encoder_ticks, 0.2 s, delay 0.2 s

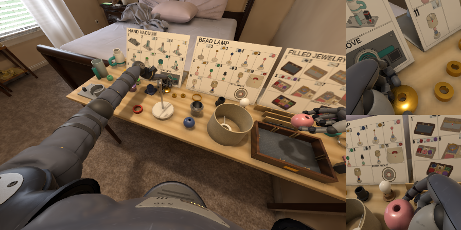R joints -30 56 55 126 91 -66 46, 411 -382 190, 25 70 -67, 94 -34 0, 30, tips 15 16 124, 15 77 125, 6 45 63, -10 43 56, -22 42 51. L joints 62 21 -44 45 84 -65 -16, 700 143 8, -23 -41 -88, -87 50 0, 27, tips 16 -18 107, 17 -76 108, 6 -44 70, -10 -40 62, -21 -39 56. Torso joints 574. Base. Camera 124 12 508, 60 10 -79, 16 -99 0
1704,2683,2678,3480,3084,1294,2571,30,15,16,124,15,77,125,6,45,63,-10,43,56,-22,42,51,2754,2290,1549,2555,3008,1304,1861,27,16,-18,107,17,-76,108,6,-44,70,-10,-40,62,-21,-39,56,574,0,0,2048

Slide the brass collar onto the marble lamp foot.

1703,2681,2679,3481,3084,1294,2570,15,16,29,122,16,63,123,6,45,63,-10,44,56,-21,41,52,2769,2356,1527,2706,3005,1279,1999,12,16,-22,106,17,-71,107,6,-44,65,-10,-41,59,-21,-40,53,575,0,0,2048
